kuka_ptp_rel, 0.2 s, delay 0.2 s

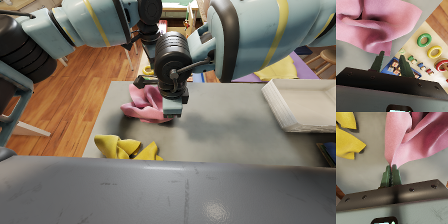R joints 143 12 -107 112 -75 71 0, 398 0 88, 0 0 -100, 100 7 0, 4. L joints 125 16 -89 72 93 -92 -10, 600 74 107, 0 -1 -100, 91 40 0, 40. Torso joints 344. Base. Camera 202 2 429, 51 2 -86, 4 -100 0

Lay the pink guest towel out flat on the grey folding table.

R: PTP_REL {A1 -0.23, A2 0.22, A3 0.14, A4 0.10, A5 0.00, A6 0.17, A7 -1.66}
R: GRIP(0.9)
L: PTP_REL {A1 -0.43, A2 -1.10, A3 -0.07, A4 -0.98, A5 -0.32, A6 0.24, A7 -0.33}
